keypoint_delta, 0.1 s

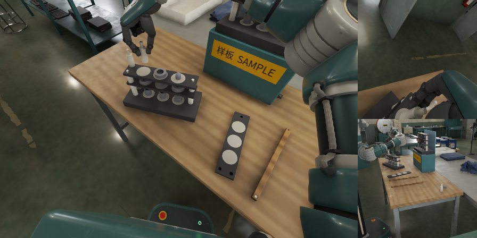R -106 261 414, 2 100 -1, -100 2 1, 12, tips 15 32 124, 23 59 125, 6 60 125, -10 43 56, -22 42 51. Base. Camera 504, 0 84 55, 100 0 0

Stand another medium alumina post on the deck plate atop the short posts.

R448504516489501502513500499t502513496i499493497m500493497r500499500l500500500 B500500500
